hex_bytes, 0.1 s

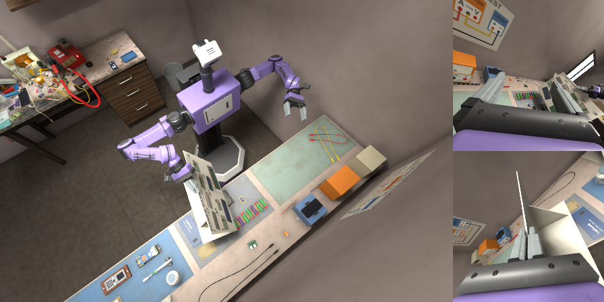R -185 973 272, 55 58 -60, -82 50 -27, 7. L 313 969 654, -2 8 -100, -89 -45 -1, 94. Base. Camera 1363, -5 90 43, 100 5 0

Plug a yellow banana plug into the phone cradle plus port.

800800800800800800FF48887DF8107AB8375CE000800800800
